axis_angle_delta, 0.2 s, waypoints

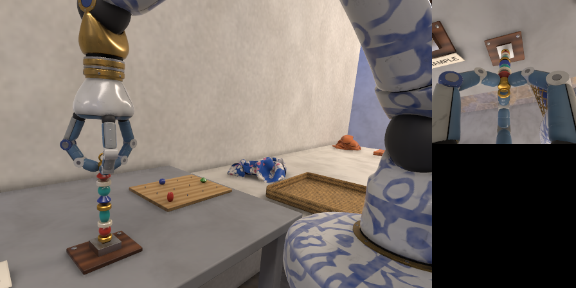R 371 392 145, 0 1 -100, -55 -84 -1, 14, tips 0 -15 132, 14 7 131, -13 7 132. Base. Camera -72 486 272, 80 -58 -16, -57 -82 7

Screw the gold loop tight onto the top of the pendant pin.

position: 0.0 0.0 -0.2; rotation: -0.25 0.16 0.95 0.5; gripper: 1.7; thumb: 0.0 -0.1 0.0; index: 0.2 0.1 0.0; middle: -0.1 0.0 0.0
base: 0.0 0.0 0.0
